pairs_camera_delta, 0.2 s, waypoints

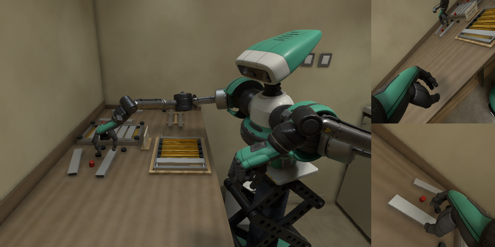R -345 108 1036, -3 93 37, -100 -2 -3, 46, tips 14 16 125, 24 77 126, 6 77 125, -10 40 66, -21 39 60. L 160 158 624, -1 92 38, 98 9 -19, 16, tips 15 -31 125, 23 -61 126, 7 -62 126, -10 -40 66, -21 -39 59. Base. Camera 573, 3 -93 -38

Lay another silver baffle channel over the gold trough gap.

R: position x=+0 y=+3 z=+1 grip=+1 thumb thumb_x=+0 thumb_y=+0 thumb_z=+0 index index_x=+0 index_y=+0 index_z=+0 little little_x=+0 little_y=+0 little_z=+0 | L: position x=+0 y=+0 z=+0 grip=+1 thumb thumb_x=+0 thumb_y=+0 thumb_z=+0 middle middle_x=+0 middle_y=+0 middle_z=+0 ring ring_x=+0 ring_y=+0 ring_z=+0 little little_x=+0 little_y=+0 little_z=-1 | base forward=+0 left=+0 turn_left=+0.0
